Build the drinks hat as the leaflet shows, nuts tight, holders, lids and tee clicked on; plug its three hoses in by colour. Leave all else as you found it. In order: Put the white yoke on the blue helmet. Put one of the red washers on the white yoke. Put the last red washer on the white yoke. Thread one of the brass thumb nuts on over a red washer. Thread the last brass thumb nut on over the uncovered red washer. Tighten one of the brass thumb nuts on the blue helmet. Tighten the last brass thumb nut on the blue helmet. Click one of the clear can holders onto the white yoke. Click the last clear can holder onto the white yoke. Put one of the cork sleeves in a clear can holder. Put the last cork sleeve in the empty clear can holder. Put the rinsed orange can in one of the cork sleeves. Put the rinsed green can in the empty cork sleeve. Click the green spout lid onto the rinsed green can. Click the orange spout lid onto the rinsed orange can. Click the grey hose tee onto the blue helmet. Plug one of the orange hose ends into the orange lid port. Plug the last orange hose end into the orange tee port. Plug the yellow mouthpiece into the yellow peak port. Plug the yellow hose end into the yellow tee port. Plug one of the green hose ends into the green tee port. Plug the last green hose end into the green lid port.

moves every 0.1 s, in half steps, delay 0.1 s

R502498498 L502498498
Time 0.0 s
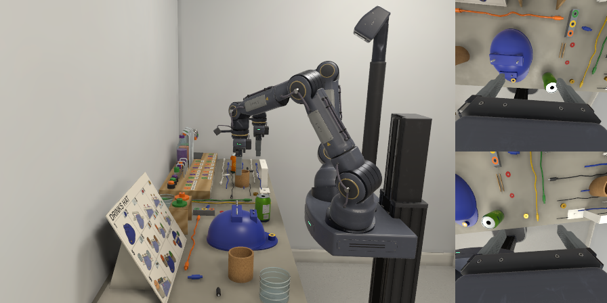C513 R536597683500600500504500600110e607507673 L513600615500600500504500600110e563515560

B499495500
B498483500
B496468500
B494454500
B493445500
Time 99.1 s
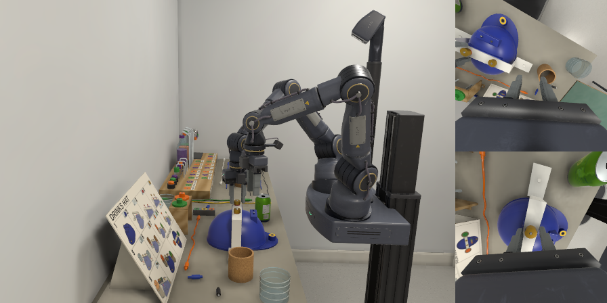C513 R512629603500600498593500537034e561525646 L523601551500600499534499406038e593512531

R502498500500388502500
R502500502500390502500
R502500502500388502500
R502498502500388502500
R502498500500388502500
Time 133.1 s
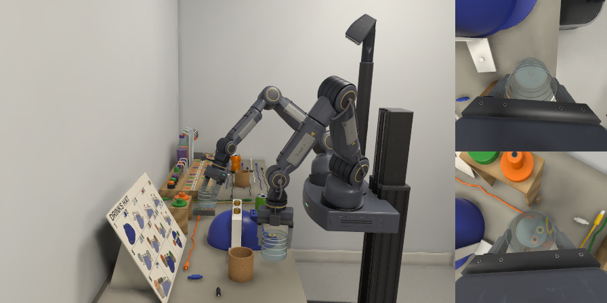C513 R483640647467592477442499582084e549535697 L539644546500600500598500482084e583520547

R606508434498460498500 L401496535502504502500
R601508437500462498500 L408496532
R581506450500470500500 L429498525
R558504467500478500500 L450498518
R529502484 L476498510
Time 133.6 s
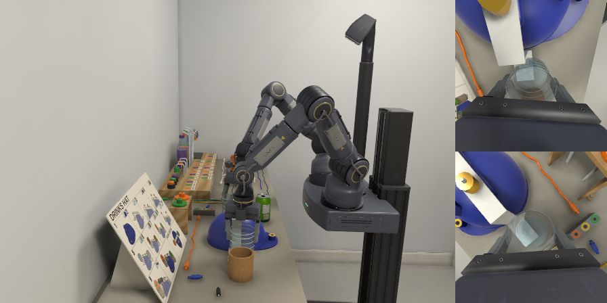C513 R509642631477592467418500557084e553530693 L514644554500600501598500480084e568528549

R511500496
L502498500498502500500
hold
hold
hold
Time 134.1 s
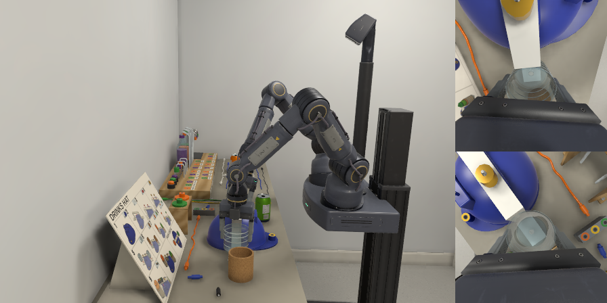C513 R512642628478592466416500554084e553530692 L511644555500600500598500479084e566529550

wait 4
R502512502498498502500 L502510502
R499524504 L501522504
R499528504498500502500 L501526504
R502522502 L502522502
R504526503 L502524502
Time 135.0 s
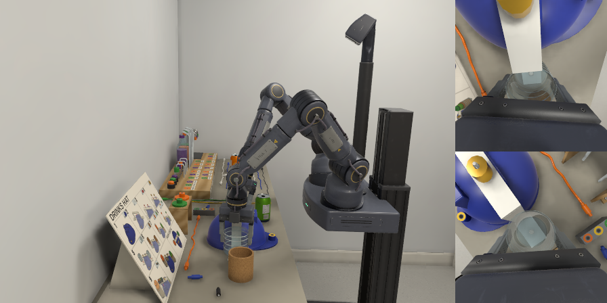C513 R512645629478591465415500553084e551531692 L511647555500600500598500479084e564531549

R502536502 L502534502
R500542502 L502540500
R500544500 L502544500
R502544502 L502542500
R502542502 L502540500
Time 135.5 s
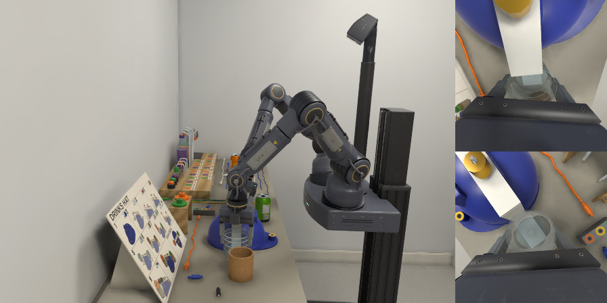C513 R512647629477590463415500553084e550533691 L511648555500600499598500479084e562532549

R502534502 L502532500
R502524502 L502522500
R502514502 L502512500
R502506502 L502504500
R502504502
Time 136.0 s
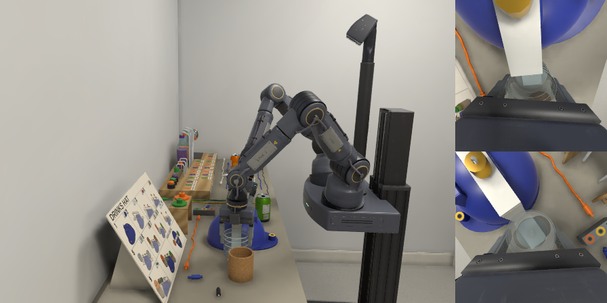C513 R512647629477590463415500553084e551532691 L511648555500600500598500479084e563532549

hold
hold
R502498500500500500500 L502498500500500500500
hold
hold
hold
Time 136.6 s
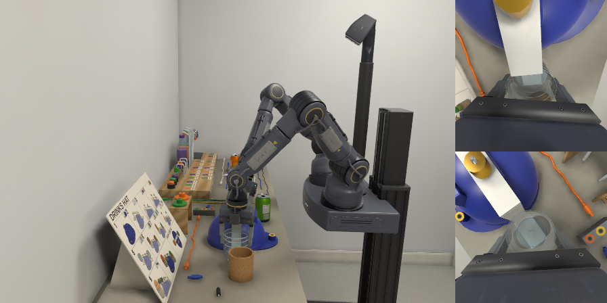C513 R512647629477590463415500553084e551532691 L511648555500600500598500479084e564531549

R502498500500500500513 L502498500500500500513
hold
hold
hold
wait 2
R502492502502500498500 L502492502
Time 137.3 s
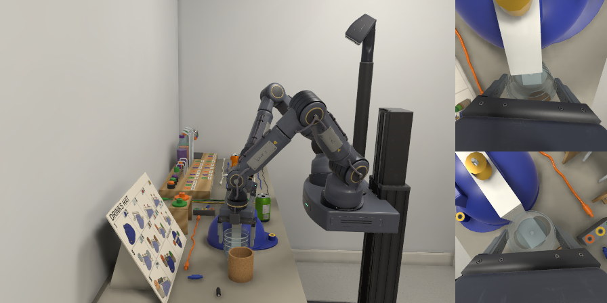C513 R512647628477590463415500553097e551532691 L511648555500600500598500479097e564531549

R501472504 L502470502
R501450504502500498500 L502446502
R503434507 L504430501
R505434509500502500500 L503434494500498498500
R503450519502502500500 L503450482500496498500
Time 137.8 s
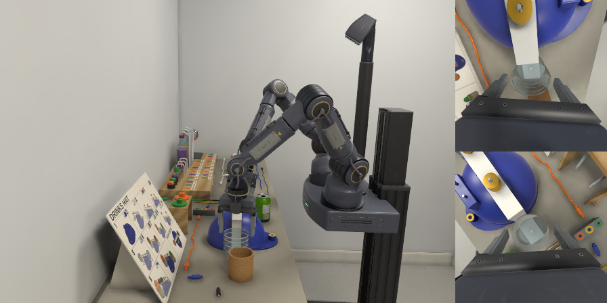C513 R512636629478591465415500553097e555528696 L511637555500600500598500479097e569526550

R505470535502504498500 L505470466502494500500
R505486559505506497500 L509488445500490500500
R507496582507510495500 L512498427500486500500
R508500605507512495500 L512504409500484500500
R509502621507514493500 L513506407500482502500
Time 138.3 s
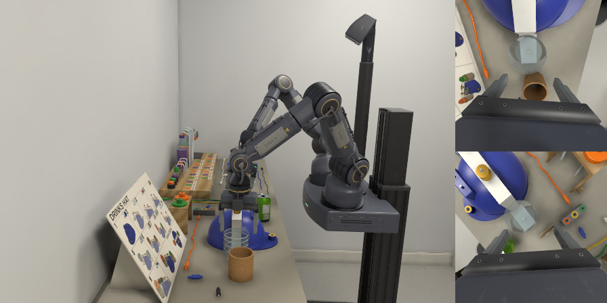C513 R513630643478593470419500558097e561523705 L512632542500600500599500487097e574525548

R510504629509514493500 L512504423500486502500
R512504627509514491500 L508502451500490500500
R510504625509514491500 L506500477
R510504627509514491500
R510504627509514491500
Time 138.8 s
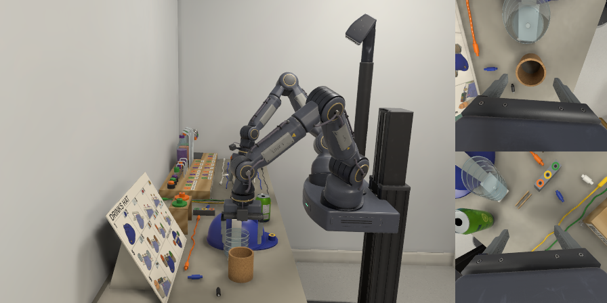C513 R514631676481596479426500568097e571521720 L514633527500600501600500497097e575527543

R512502629507514491500
R510502625507514491500
R510502625509514491500
R510502629509514491500
R512502627507514491500
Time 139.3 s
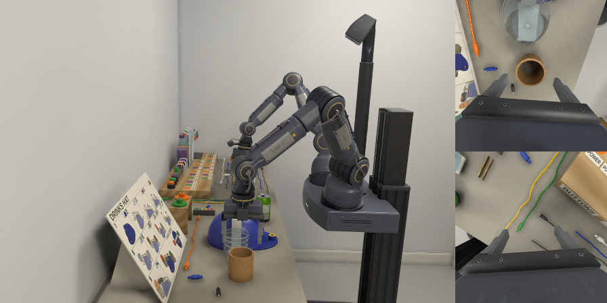C513 R516632709487598489436500576097e579520731 L515633527500600501600500497097e575527543

R512504627507514491500e515516533
R511502623507514491500
R511502623507514491500
R512502626506514491500
R512502617506512491500
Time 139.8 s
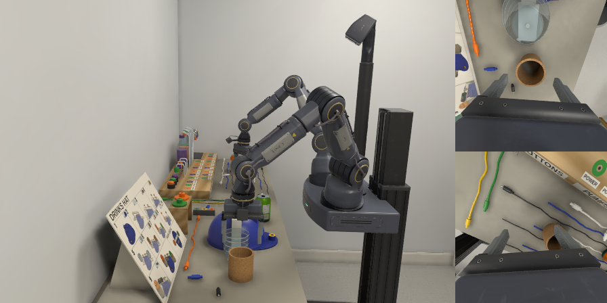C513 R518632739493600495445500583097e583524738 L515633527500600501600500497097e576527543

R510502603506510491500
R509502580505510493500
R506500552
R504498523
hold
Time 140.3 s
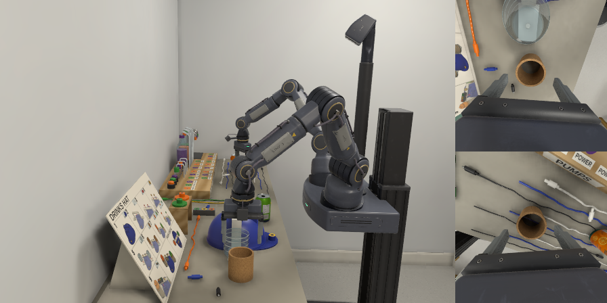C513 R520633763500600499452501588097e581529744 L514633527500600501600500497097e576527543

R502498500
hold
hold
hold
R500500498
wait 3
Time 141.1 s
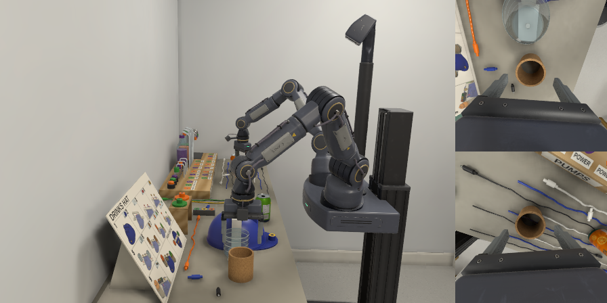C513 R520633763500600499452500588097e581529744 L515633527500600501600500497097e576527543

R504516499500502500500 L500516500
R506532499 L500534498498500502500
R506542499502502498500 L500546498
R504540499 L500542500
R504532499 L502534500
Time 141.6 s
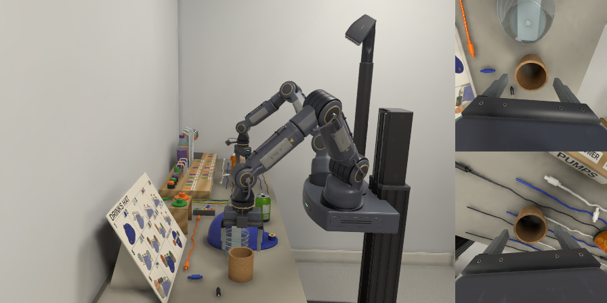C513 R521640763501600500453500589097e579531745 L514640527500600500600500497097e573530542

R504522501 L502522500
R504510501 L502512500
R502504498
hold
R502498500500500502492 L502498498500500500492
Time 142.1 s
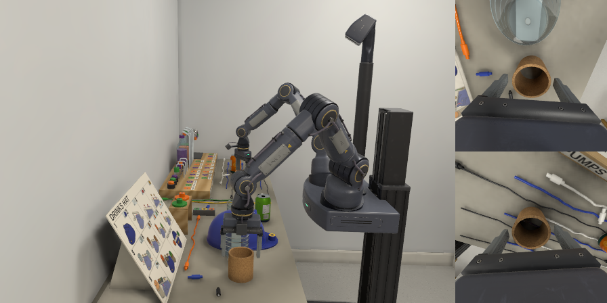C513 R521644763501600501453500589097e577533746 L514644527500600500600500497097e571533541

R502498500
hold
L502498500500500500492
R500498500500500500492 L502498500500500500492
L502498500500500500492
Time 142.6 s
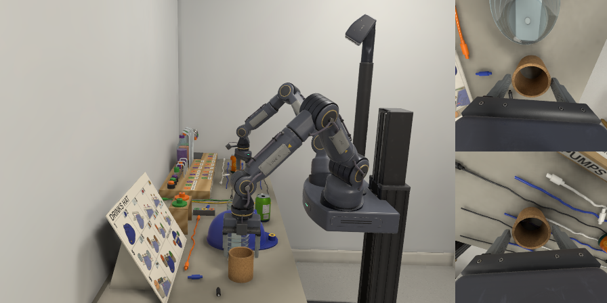C513 R521644763500600500454500589082e578533746 L514644527500600500600500497081e571533541

R502498500500500500492 L502498500500500500492
hold
R502500500500500500492 L500498500500502500492
hold
L502500500
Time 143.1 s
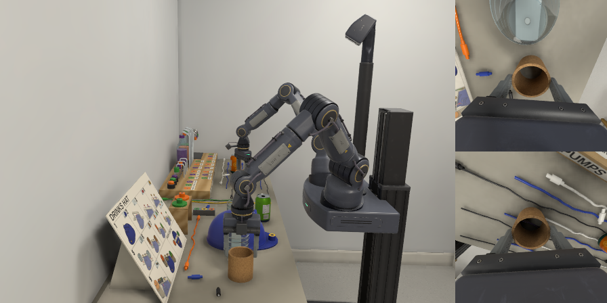C513 R521644763500600500454500589077e578533746 L514644527500600500600500496077e571533541

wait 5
L502500498
hold
hold
hold
R502478498 L502476498
R501456494 L502448500
R501444480500498500500 L501416504
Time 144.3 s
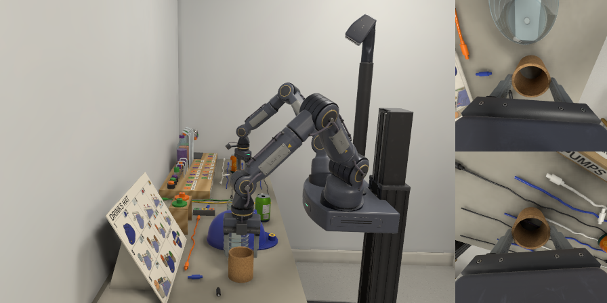C513 R521643763500600500454500589077e578533745 L514643527500600500600500496077e571532541

R499450465500496500500 L500402510
R495448441500492500500 L499396516500502500500
R494444420500490500500 L499406520500504500500
R493440404500490500500 L498428526500506500500
R495436394498490500500 L498450536502506500500
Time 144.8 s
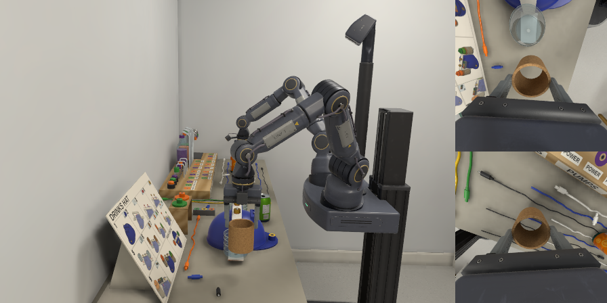C513 R520629751500600501449499586077e583524739 L514619530500600499600500495077e580522547

R494440388498488500500 L496470550500508500500
R494446388498486500500 L494486562500510500500
R492456383500486498500 L492504576500514500500
R493466379500486500500 L493518582500514500500
R492478373498486500500 L495524572500512500500
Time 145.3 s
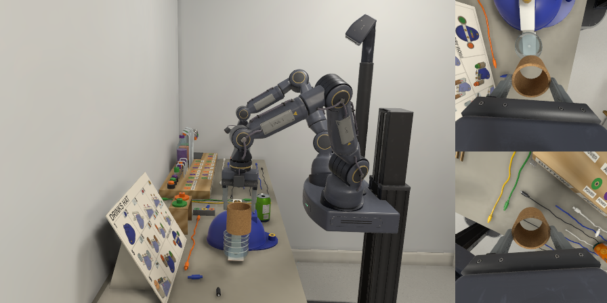C513 R518615722500600500440500580077e586517729 L512612543500600499599500486077e582518551

R493488377498486500500e469504479 L496520550502508500500
R492494375500486500500 L498512526
R492498373500486500500
R492500371498486500500 L502498500
R492502373498486500500 L502498500
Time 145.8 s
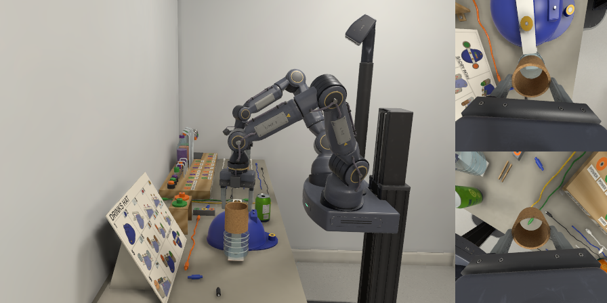C513 R516612690500600501430500572077e578517722 L511617555500600500598500480077e579519553

R492504375498484502500
R492506373500484502500
R492510373500486500500
R493512377500486500500
R492512383498486502500
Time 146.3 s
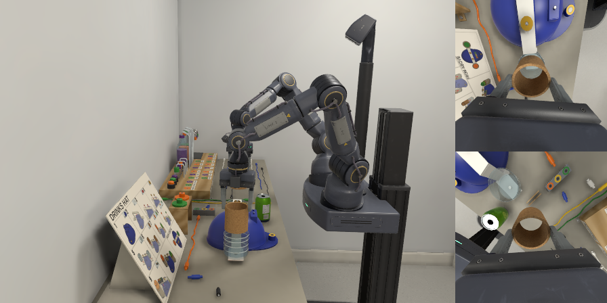C513 R514613656501600501421500562077e564521706 L511617555500600500598500480077e579519553

R493512390498486502500
R496510412498490500500
R498506439500494500500
R499502469
hold
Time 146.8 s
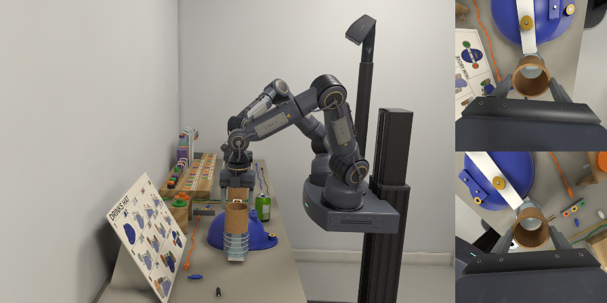C513 R512616631501600500416501554077e555528690 L511617555500600500598500480077e579519553

hold
hold
hold
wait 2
R503498505 L501498504
hold
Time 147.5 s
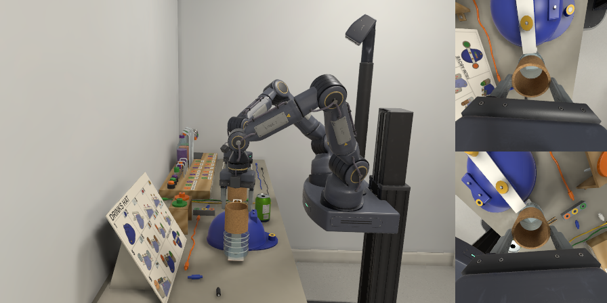C513 R512617629500600500416500554077e555528689 L511617555500600500598500480077e579519553

hold
hold
hold
R506502503499500506500e501498508 L502500502499500494500
R508504503498498512500 L500502502500500488500
R508504501497500516500 L495502503500500486500
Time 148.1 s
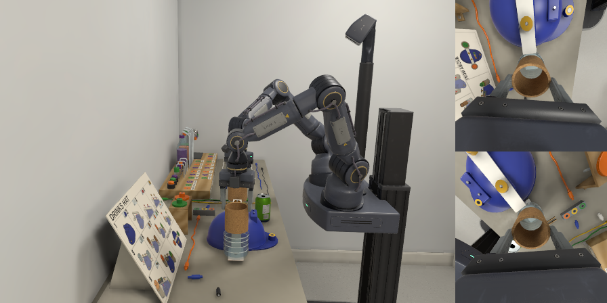C513 R513617630498600500416498554077e555528689 L510617555503600500598497480077e578519553

R508502501497500516500 L496502501500500486500
R510504502497500516500 L498502502500500486500
R508506501498500512500 L500506502502500488500
R506508501499500508500 L500508502501500492500
R504510503 L500510500
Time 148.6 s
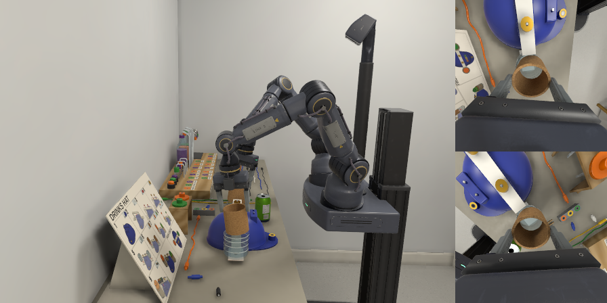C513 R514618630486599498416489553077e559524690 L509618555514599501597487480077e571524553

R504508503500500502500 L500508500
R504508503 L500508502
R506506503 L498504502
R506504503 L498502502
R504502503500500498500 L500500500500500502500
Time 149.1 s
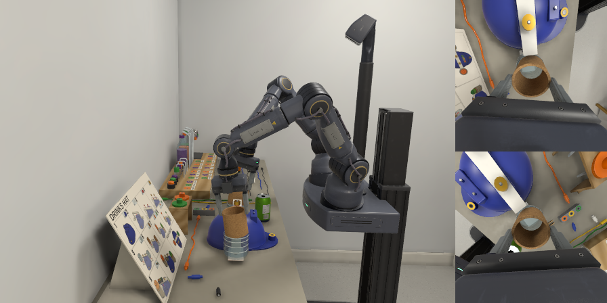C513 R515621630484599498416488553077e559524690 L508621555515599501597485480077e569525552

R502500502501500494500 L502502500499500506500
R500502502500500490500 L506502501498500510500
R498504502500500488500 L508502503498500512500
R496506499502500488500 L510504504498500512500
R496506499502500490500 L510504504498500510500
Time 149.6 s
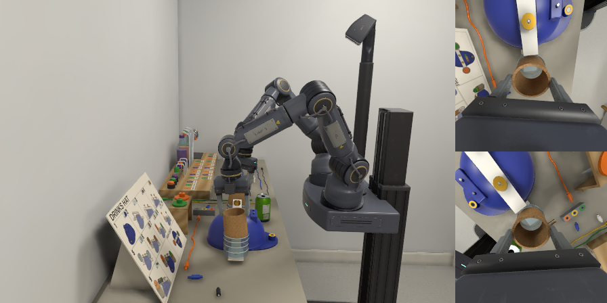C513 R514622630491600498416494553077e557526690 L509622555509600500598492480077e571524552

R496506501502500490500 L510504504498500510500
R496506501501500492500 L508504503498500510500
R496506501501500492500 L508504503499500508500
hold
L504498501500500502500
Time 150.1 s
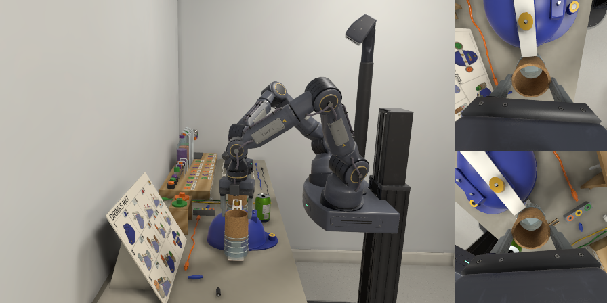C513 R513624630500600500415500553077e553530688 L511624555501600499598499480077e575521552

hold
hold
R500520502 L502520502
R500540500 L502542502
R500552500 L502554502
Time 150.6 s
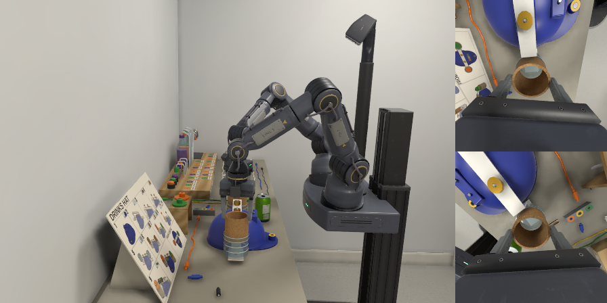C513 R512627630500600500415500553077e552531688 L511626555500600499598500480077e575521552

R502550500 L502550502
R502540502 L502540502
R502526502 L502526502
R502510502 L502512502
hold
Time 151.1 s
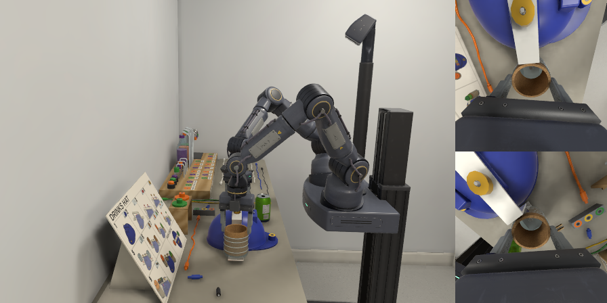C513 R512637629500600500415500553077e548536686 L511637555500600499598499480077e569526551

hold
R502500502500500500514 L502498500500500500514
hold
hold
hold
hold
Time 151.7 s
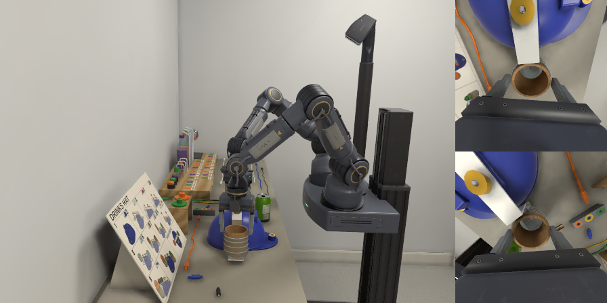C513 R512637630500600500415500553082e548536685 L511637555500600499598499480091e569526550

hold
R502494500 L504494503
R502474500 L504474503
R504452503 L503454505
R504448513500502502500 L504446511500502502500
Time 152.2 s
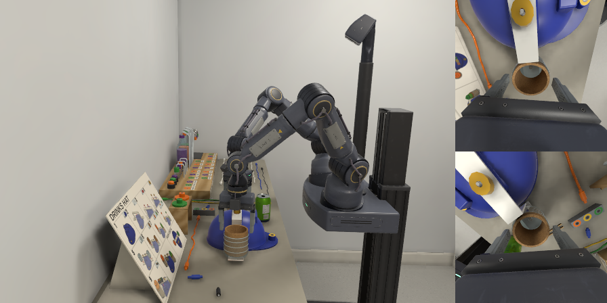C513 R512634629500600500415500553091e549535686 L511634555500600499598499480091e570525551

R502458525500504502500 L509450522
R501474545498508502500 L516460541500506500500
R502486563498512502500 L523470560500508500497
R502494591495518503500 L531472584500510500500
R503496610495522503500 L537472599500512500500
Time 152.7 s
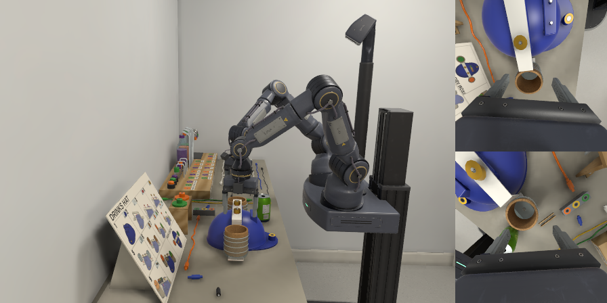C513 R512626640498600499419499559091e554529694 L514624565500600499597500475091e577519554

R503496622493522505500e541478584 L541476610502514500500
R505496624493522505500e546480582 L543484614502514500500
R505496624495524505500e549482575 L543490614500514498500
R502496626495524505500 L542494616500514500500
R502498626497524506500 L543500614502514500500
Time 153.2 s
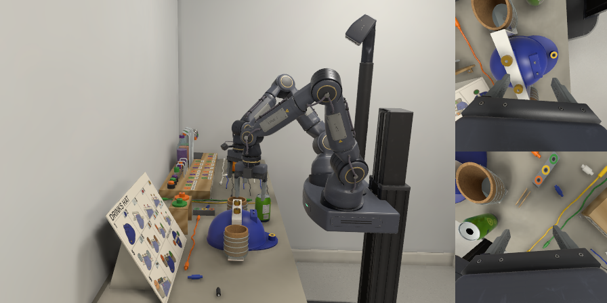C513 R512626672493600494434500575091e565522714 L524620594500600499593500464088e579515561

R503498624497524506497 L543504612502514500497
R502496626497524508500 L543508614500514498500
R502496626495524507500 L541512612500514500500
R503496624497524508500 L542514608502514500500
R501496624497524506500 L537514597502512500500
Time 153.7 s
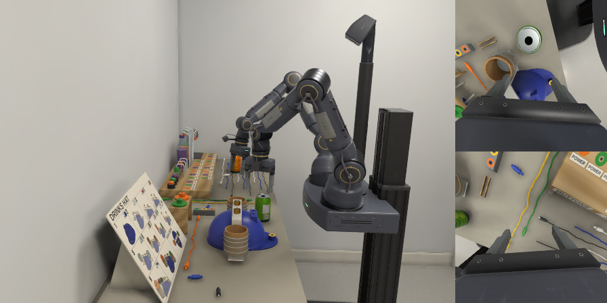C513 R512625702486599492450500586088e579519728 L534621621500600499588500453088e572515572

R501496624497524506500 L529512575502508500500
R502496628497524508500 L521510556500506500500
R502496626499524508500 L512504528500504500500
R503496622499524508500 L505500509
R502496626499524508500 L502500498
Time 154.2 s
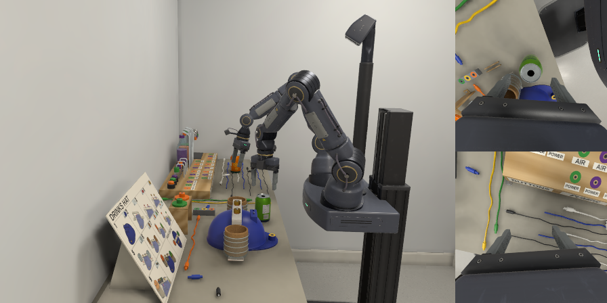C513 R512625734479597493469500595088e587520736 L540624639499600499585500447085e565517583

R502496626499524508500
R502496626501524508500
R502496626501524508497
R503496624501522508500e504532539
R502496628501524508500e502538541
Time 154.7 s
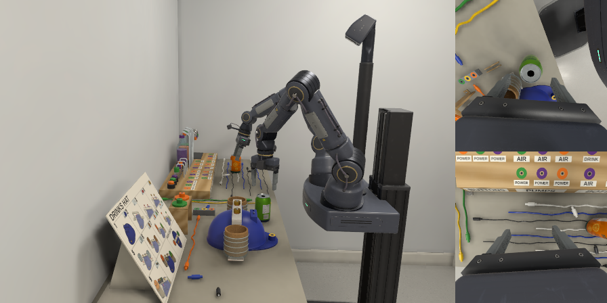C513 R511624767471596497490500600088e590525744 L540624639499600500585500447085e565517583

R502496626501524508500e498540540
R503494624501524508500
R502494626503524509500
R503496624503524507500
R503496622503524507500
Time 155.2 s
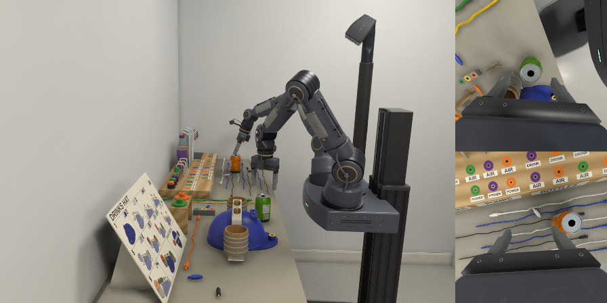C513 R511624805464593505514500599085e589536754 L540624639499600500585500447085e565517583

R503494610503522509500
R504494588503516507500
R502494561501512504500
R501496531
hold
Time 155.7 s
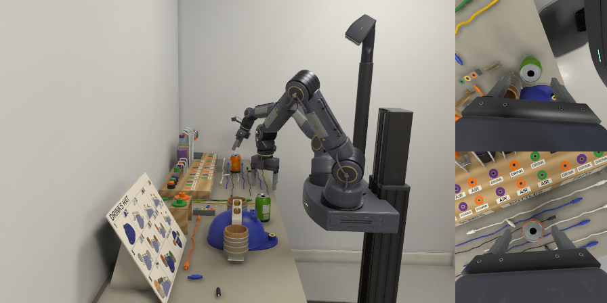C513 R511623828461591511529500596085e584551762 L540624639499600500585500447085e565517583

hold
hold
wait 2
R501496496
R501496494 L501500496
hold
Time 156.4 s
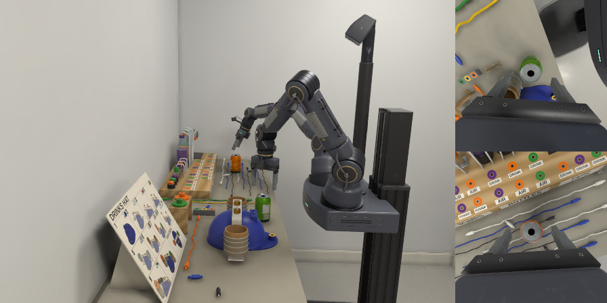C513 R511623828461591512529500596085e584552762 L540624639499600500585500447085e565517583

hold
L503498496
hold
R502506498 L502508498
R502530498 L500532500502500498500
R502554498 L500552500
R502562498 L500558498
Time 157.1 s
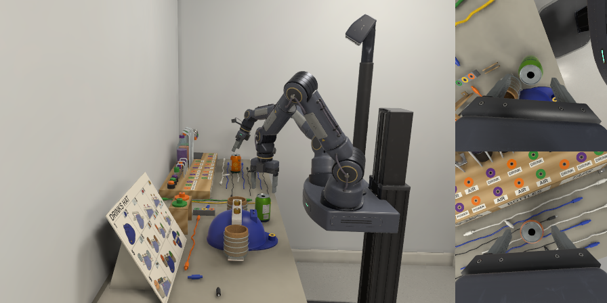C513 R511627828461591512529500596085e583553763 L540629639500600501585500447085e563518584

R502556498 L502554498
R502542498502502500500 L502542498
R502526498 L502528498
R503512496 L502514498
hold
